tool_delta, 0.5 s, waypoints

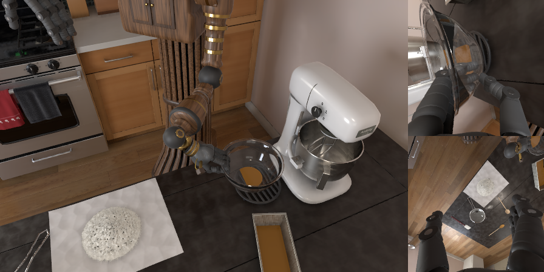R -374 289 647, 0 100 0, 93 0 -38, 126, tips 0 -75 145, 23 74 147, 0 74 147, -23 74 147. L 74 853 703, 76 65 -5, -65 76 4, 0, tips 0 12 144, 23 -7 146, 0 -5 146, -23 -6 145. Camera 961, 0 70 72, 100 0 0

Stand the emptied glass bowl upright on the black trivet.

R501500500 L501505528498502501500t500475487i500518490m500507497r500519489
